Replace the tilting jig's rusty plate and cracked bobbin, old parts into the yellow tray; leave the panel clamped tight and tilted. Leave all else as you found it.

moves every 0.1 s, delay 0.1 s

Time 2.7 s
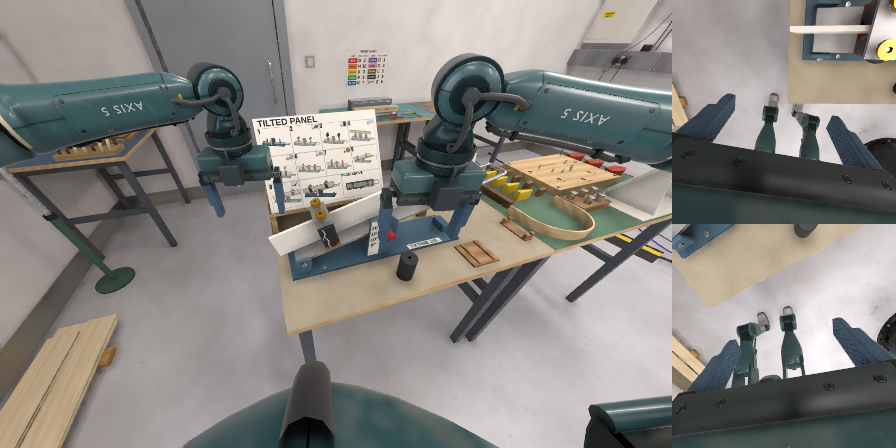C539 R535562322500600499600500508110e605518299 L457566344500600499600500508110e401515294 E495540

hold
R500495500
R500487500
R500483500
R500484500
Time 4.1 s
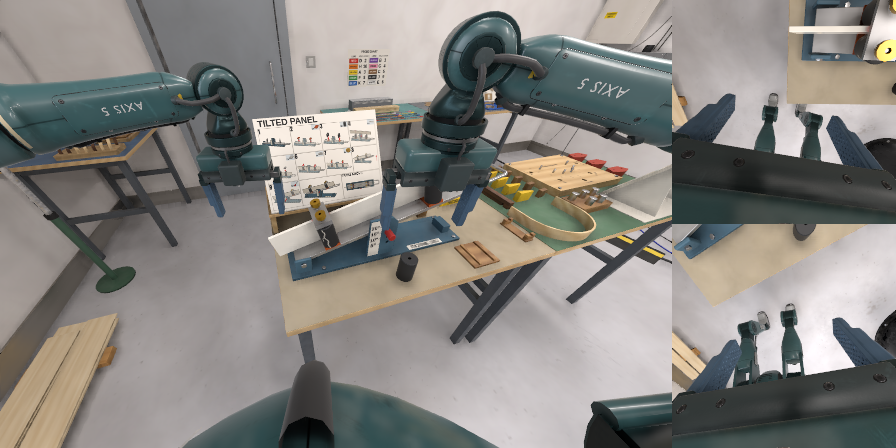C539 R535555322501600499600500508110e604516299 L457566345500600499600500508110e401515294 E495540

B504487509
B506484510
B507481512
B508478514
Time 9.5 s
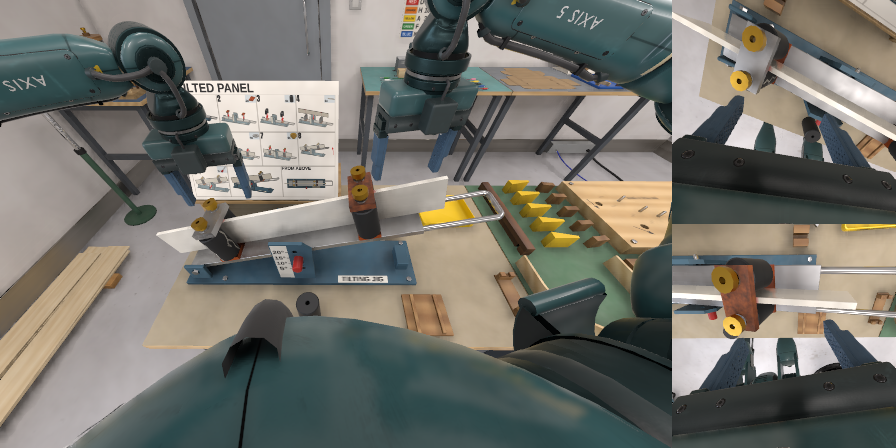C548 R534554331500600499598500520081e604518311 L450573330500600499598500518082e393516280 E485549

R551505506500506500474 L535530474500506500479
R551508506501506500500 L536530474500507500500
R550512506501506499485 L535530474500507500483e515509514
R550516506500506499500 L535530475500507500500e518508515
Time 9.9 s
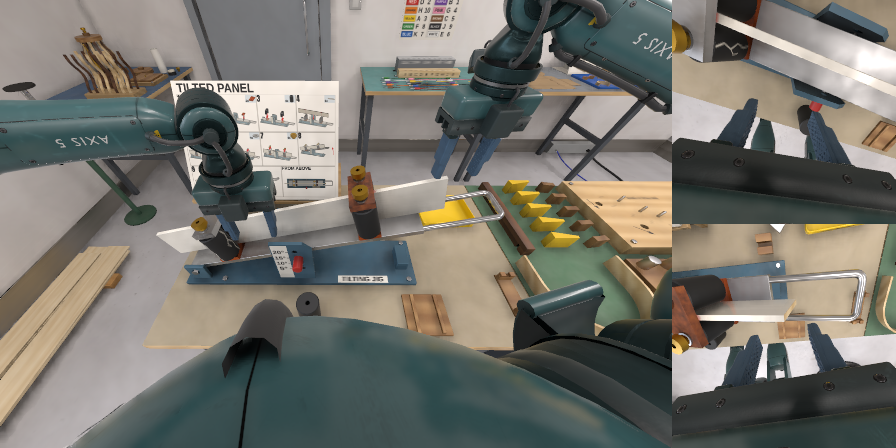C548 R557557334500600500599500510048e618525297 L465587318499600500600501508052e398520286 E485549

R547520506500506500497 L533528479500506499488
R544525506500505500500 L528527491500505499500
R539526505500505499500 L522524504500504500500
R531523504500505499500 L513517515
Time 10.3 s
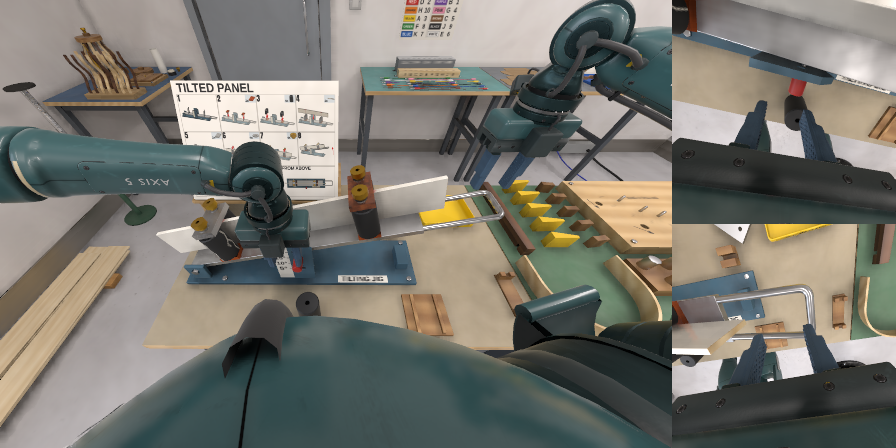C548 R576567336500600500600500502045e625531283 L477598313500600500600500500040e407525293 E485549

R522517503 L505509521
R511508501 L500504515
R503502500501501500500
hold
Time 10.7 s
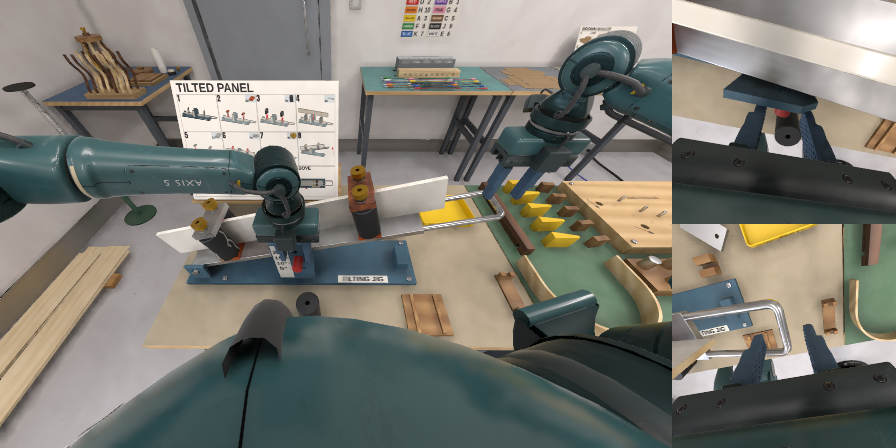C548 R582572337500600500600500499045e627533279 L479601319500600500600500500040e410527294 E485549

R500500500500500500500
hold
R500501500 L500501500
R500507501 L500506499
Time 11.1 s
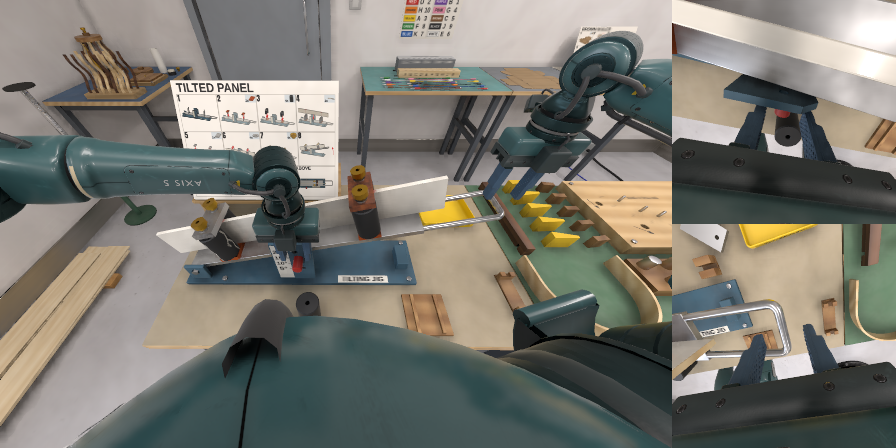C548 R582572337500600500600500499045e627533279 L479601319500600500600500500040e410527294 E485549

R500514502 L501512498500501500500
R500518502 L501515498
R500518502 L500515500
R500516501 L500513500
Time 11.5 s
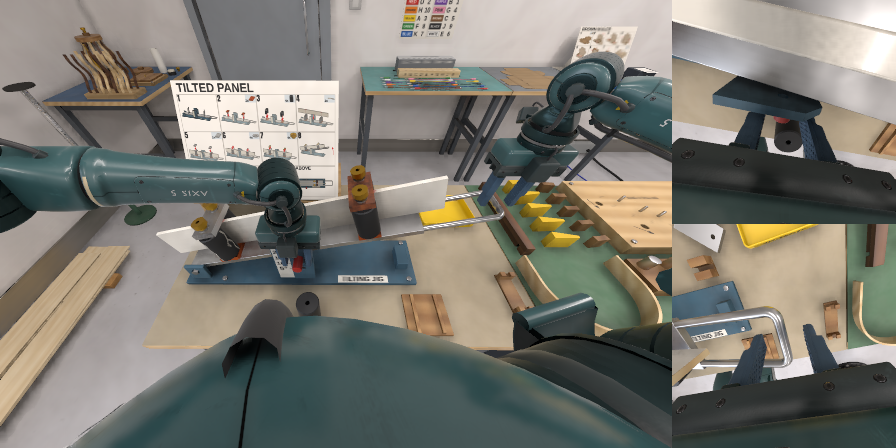C548 R582579338500600500600500499045e627533278 L479607319500600500600500499040e410531295 E485549

R500513500 L500511500
R500508500 L500506500
hold
hold
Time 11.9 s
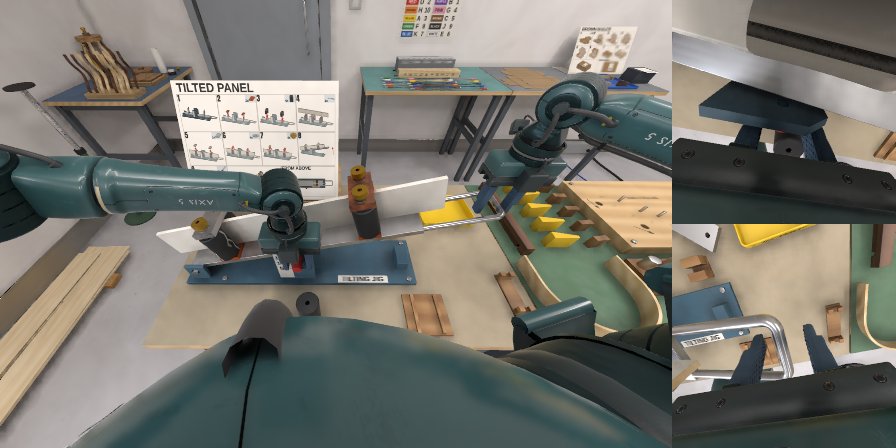C548 R582583338500600500600500499045e627534278 L479610319500600500600500499040e411532295 E485549

R500499500500500500460 L500500500500500500469
R500499500500500500460
R500500500500500500460
R499500500500500500464
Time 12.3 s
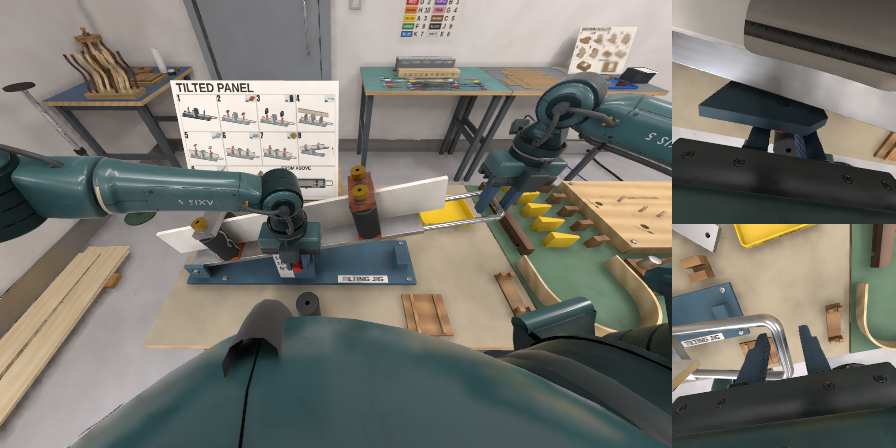C548 R582583338500600500600500499027e627534278 L479610319500600500600500499021e411532295 E485549

hold
R500500500
hold
hold
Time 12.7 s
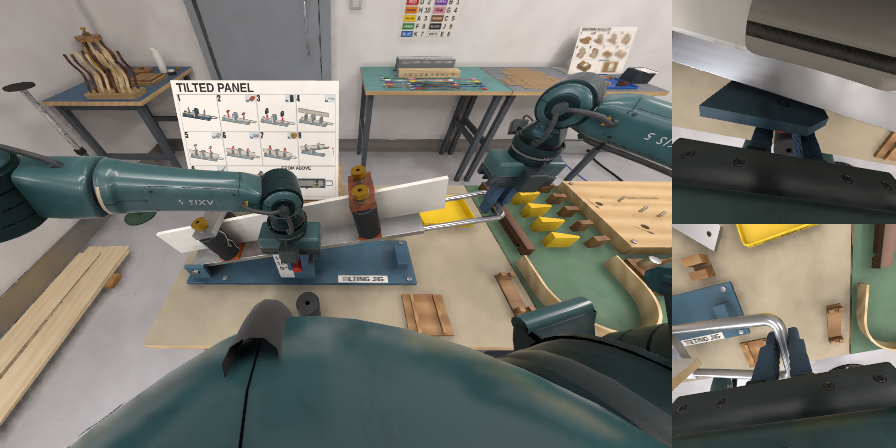C548 R582583338500600500600500501012e627534278 L479610319500600500600500499021e411532295 E485549

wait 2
R500496500
R498492500
R497488500
R496485500
R496487500
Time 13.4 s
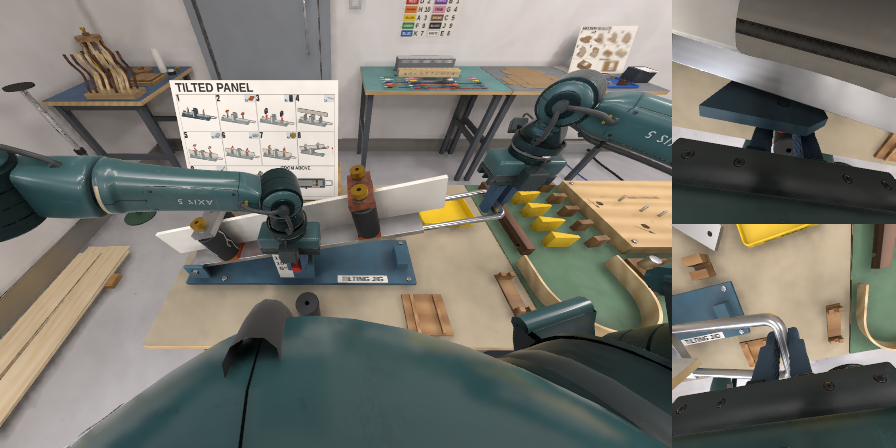C548 R581581337500600500600500501012e627533279 L478609318499600500600501499021e410532294 E485549

R498487500
R498489500
hold
hold
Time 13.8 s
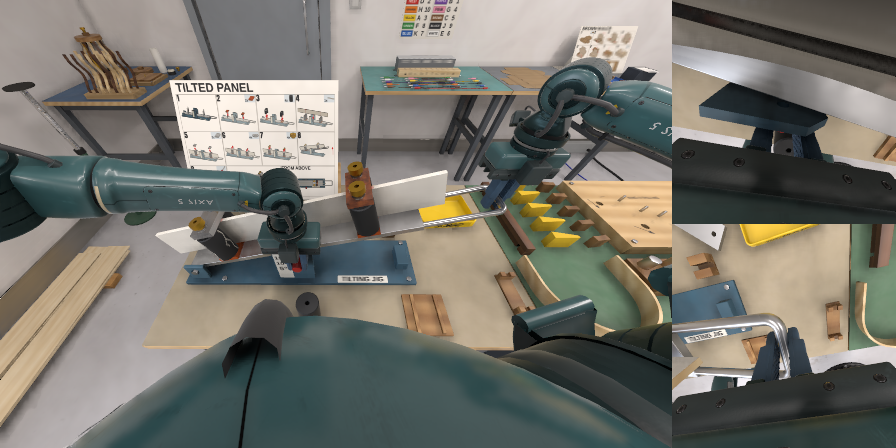C548 R580579337500600499600500501012e627533279 L479610318500600500600500499021e411532295 E485549

R499494500501503501500
L500500496
L500500489
R500494500501502500500 L500500480
L500500472
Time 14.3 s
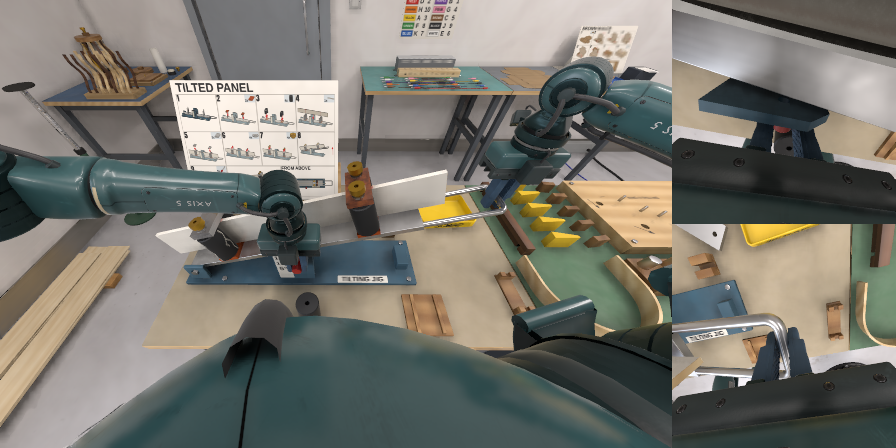C548 R580579337500600499600500500012e627533279 L479610315500600500600500499021e409532294 E485549

L500500465
L500501461e493495497
L500501459
L500500459
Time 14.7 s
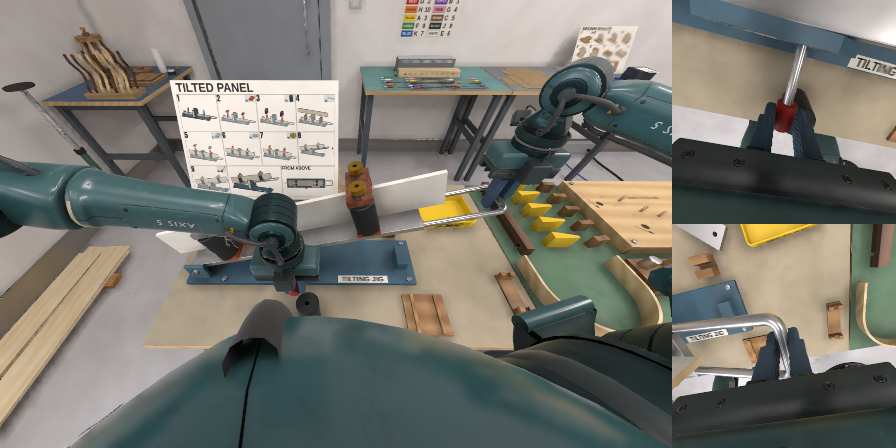C548 R580579337500600499600500500012e627533279 L479610300500600500600500499021e407530293 E485549

L499500463
L499500470
L500500480500500499500
L500500491
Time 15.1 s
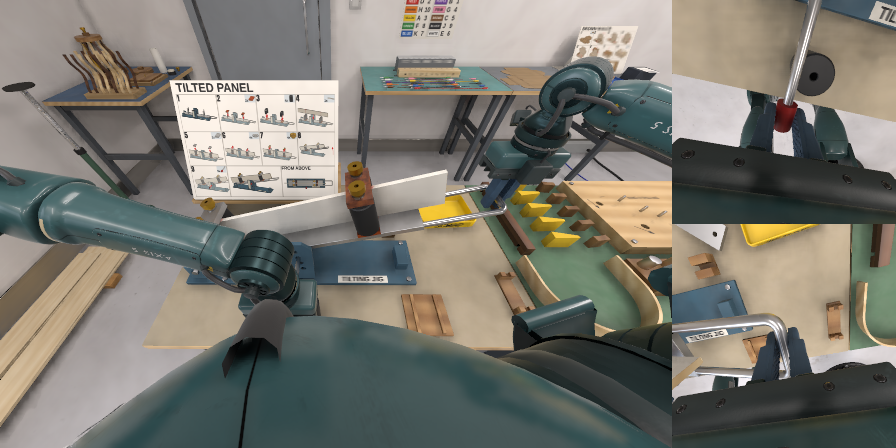C548 R580579337500600500600500500012e627533279 L478610286500600500600500499021e407531293 E485549

hold
hold
R503507500 L496500503500485500500
R507521500 L491500507500468500500
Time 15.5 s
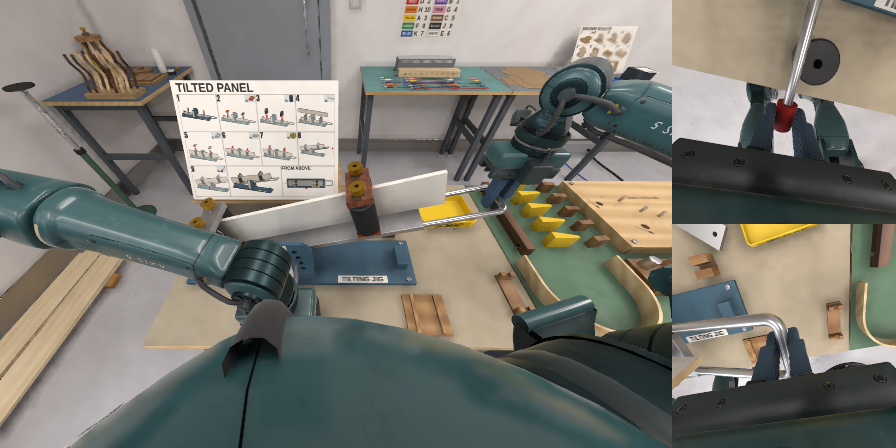C548 R580579337500600500600500500012e627533279 L478610285500600500600500502021e406532292 E485549

R508530500 L488500515500458500500
R508531500 L486500521501453500500
R507531500 L486500526501451499500e487502492
R506532500 L486499528500450499500e489501493
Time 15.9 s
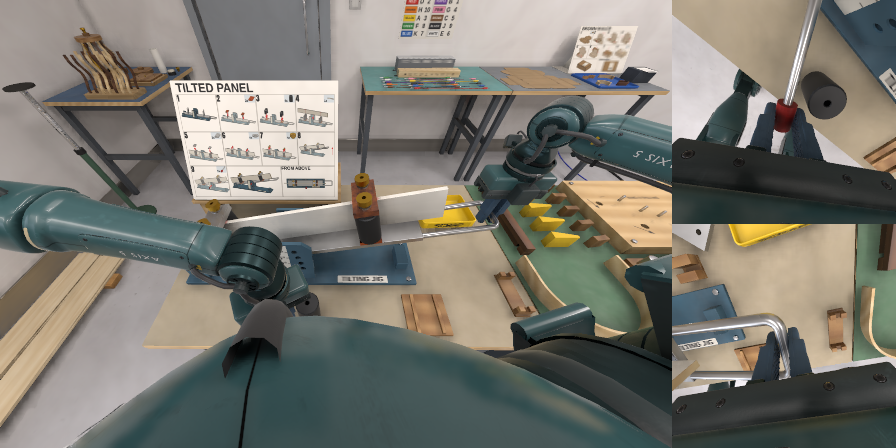C548 R584594337499600501600501501012e628534276 L473610292500600500578500563021e400534289 E485549

R505532500 L486501523500451500500e490503494
R504532500e499503502 L486505515501453500500e491507493
R503532500e497501510 L489514508501462499500e492511493
R502530500 L493524502500475498500
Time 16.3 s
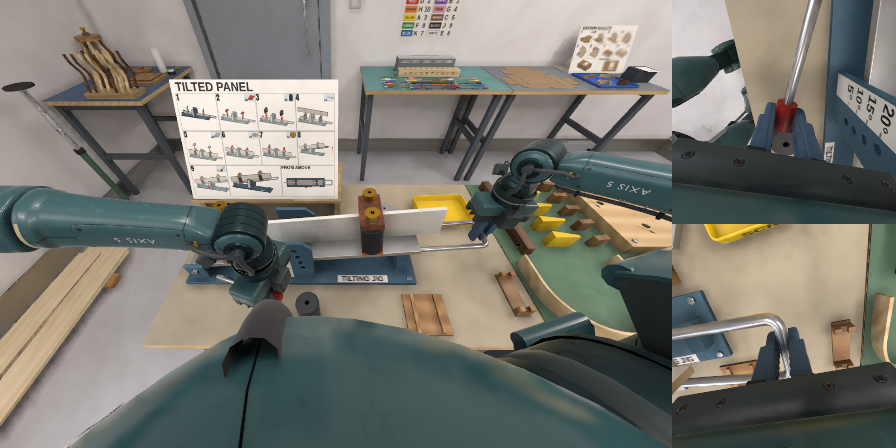C548 R586611337499600501600501501012e627535277 L467611301500600500518500598021e396536286 E485549

R502527500 L496535500500487497500
R501521500 L499540500500496497500
R500513501 L500534500
R500507501 L500525499501501499500
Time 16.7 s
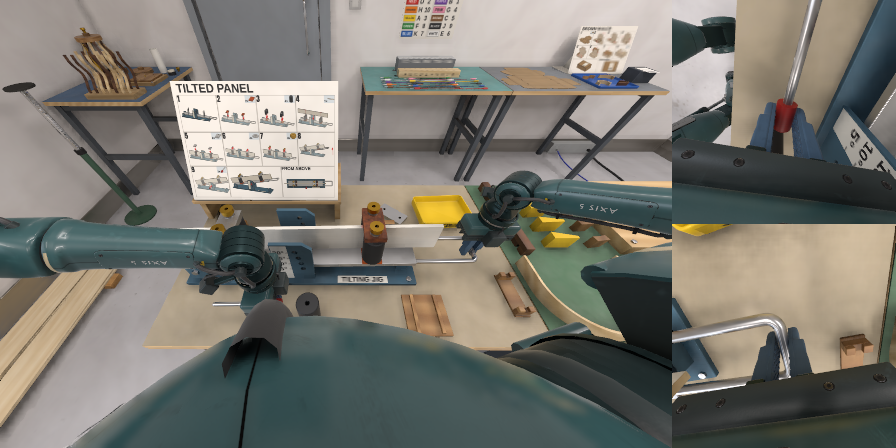C548 R587625337500600501600500501012e626537281 L467627302504600499500501600021e396547284 E485549

R500504501 L499518499
R500502501 L499513500500500499500
R500502501 L500507500
hold
